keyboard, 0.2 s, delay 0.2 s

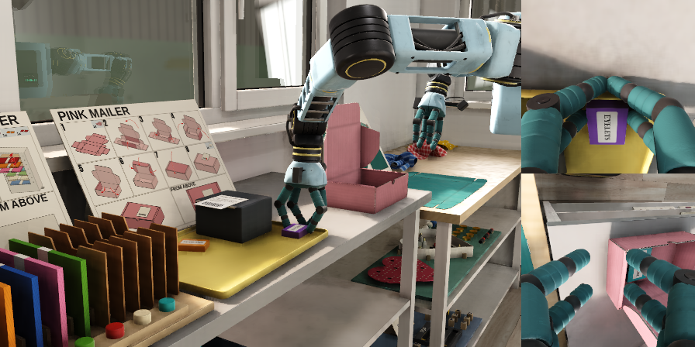R 447 199 1493, -26 91 -32, -48 -41 -78, 31, tips 19 -23 131, 19 24 132, -19 23 131, -19 -23 131. L 89 325 1124, -5 100 -8, 86 0 -51, 0, tips 18 6 130, 19 -8 130, -19 -27 131, -19 26 131. Base. Camera 344, 0 19 98, 100 0 0

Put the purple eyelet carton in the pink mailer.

R> x1 L> d1 r13
